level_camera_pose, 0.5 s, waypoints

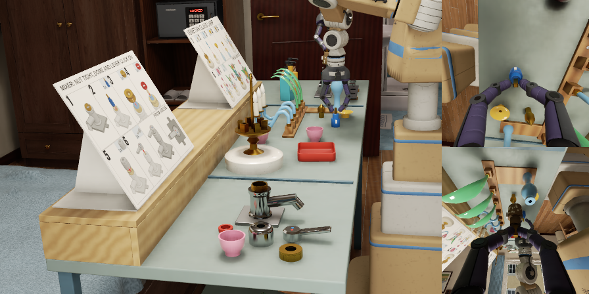R 377 347 2275, -15 82 -56, 97 0 -25, 1, tips 0 -8 145, 0 9 146. L 368 521 2041, 0 100 0, -100 0 4, 14, tips 0 15 146, 0 -16 147. Base. Camera 589, -2 30 95, 100 5 0
R594587819485582444597500475001t500500500i500500500 L592630760500600500400500504014t500500500i500500500 B500500500

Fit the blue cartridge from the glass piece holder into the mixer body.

R594587819486582444597500476000t500529481i500455463 L592631760500600500400500504000t500492498i500510497 B500499500
